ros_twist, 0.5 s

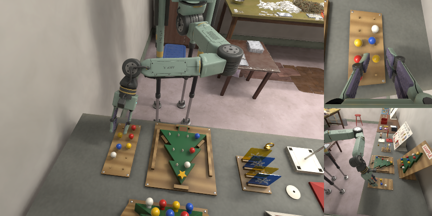R 726 -338 824, 50 -26 -83, -21 -96 18, 38. Camera 1128 -213 1392, -66 7 -74, 6 100 4

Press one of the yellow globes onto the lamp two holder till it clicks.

twist: {linear: {x: -0.003, y: 0.000, z: -0.013}, angular: {x: 0.00, y: 0.01, z: 0.01}}
gripper: {position: 0.028}
